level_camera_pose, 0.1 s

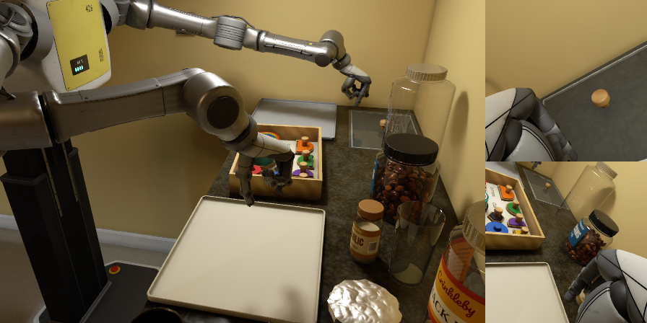R 36 410 628, 0 100 0, 85 0 53, 33, tips 13 16 134, 16 85 135, 7 47 80, -11 43 71. L 398 498 1337, -1 100 -1, -100 -1 -1, 0, tips 22 -48 87, 19 -52 135, 6 -47 81, -10 -44 72. Base. Camera 573, -1 48 88, 100 1 0
R509602407500600500585500553033t500500500i500500500m500500500r500500500 L600624584499600499400499499000t500500500i500500500m500500500r500500500 B500500500

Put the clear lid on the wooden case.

Ri500499500 L601627585500600500400500499000m500500501
